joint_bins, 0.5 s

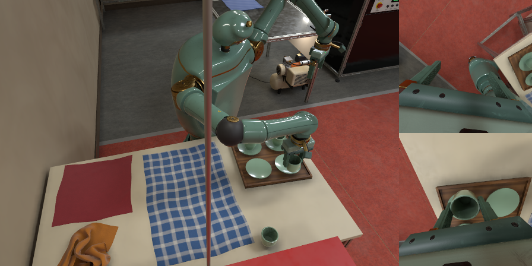R joints 114 25 -107 93 -108 93 -109, 539 -106 899, 1 0 -100, -56 -83 -1, 56. L joints 12 135 0 122 153 -80 46, 390 373 1030, 0 0 -100, 0 -100 0, 110. Torso joints 233. Base. Camera 734 -900 1774, -47 55 -69, 77 64 -2

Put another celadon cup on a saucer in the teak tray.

120 112 130 138 123 123 153 107 128 128 128 128 128 128 128 255 128 128 128 128
